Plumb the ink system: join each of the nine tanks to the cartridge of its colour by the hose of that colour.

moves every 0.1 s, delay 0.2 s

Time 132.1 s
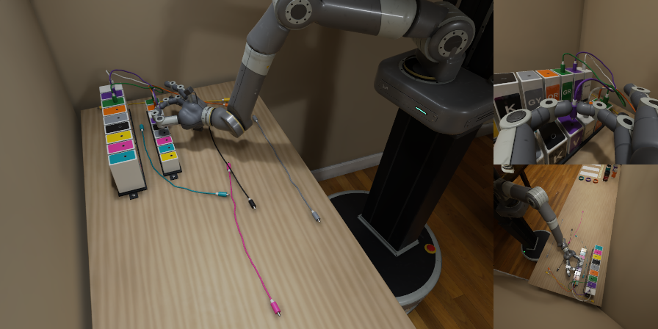C545 R425678498406508534534496594005t500483657i530594676m500511659r470594676e527582468

hold
hold
R500503500
R500505501
R500506501
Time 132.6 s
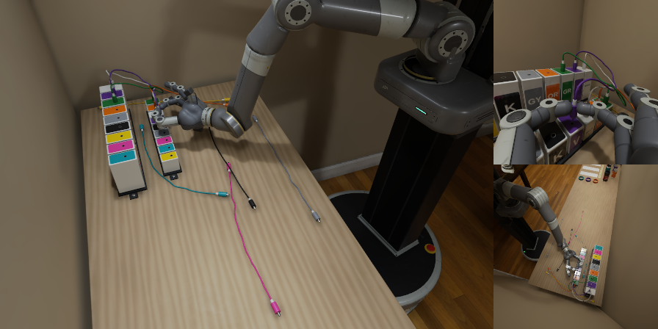C545 R425679497406508534534496594005t500483657i530594676m500511659r470594676e527582468

R500505500
R500505500
R500506500
R500507500
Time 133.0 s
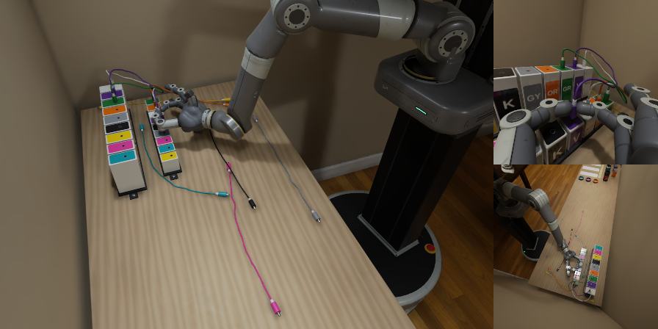C545 R425681498406508534534496594005t500483657i530594676m500511659r470594676e526584468

R501508500
R501512500500500500500
R501516500
R501519500
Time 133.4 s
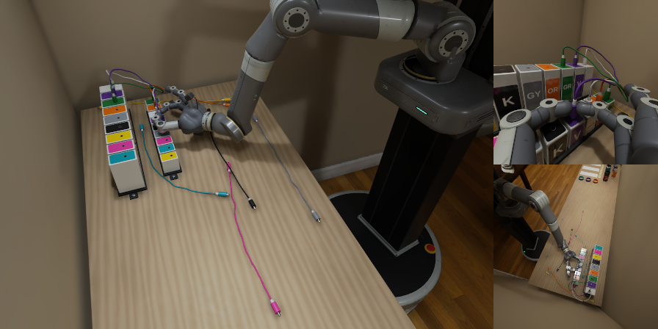C545 R425683498406507534534496594005t500483657i530594676m500510659r470594676e526587468

R501520501
R501519501
R501518501
R501510501
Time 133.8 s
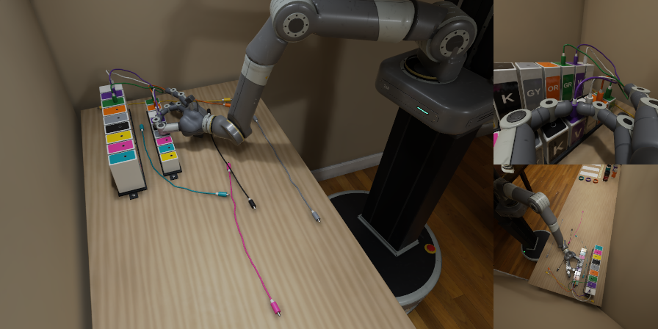C545 R425685497406506534534497594004t500483657i530594676m500511659r470594676e525590468

R501503501
R501501501
hold
hold
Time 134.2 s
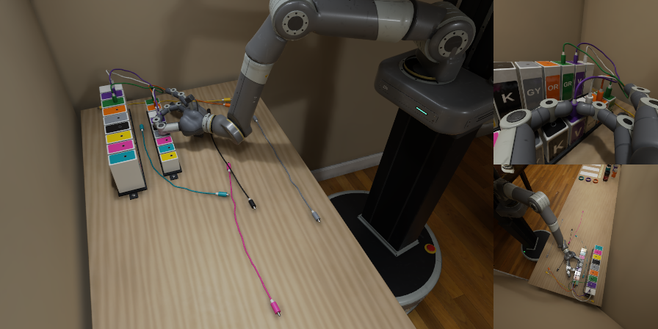C545 R425685497406507534534497594004t500483657i530594676m500511659r470594676e525588468

Rt500511494m500481489
Rt500500499m500499500
Rt500498500m500501500
Rt500498500m500502500
Rt500497500m500503500
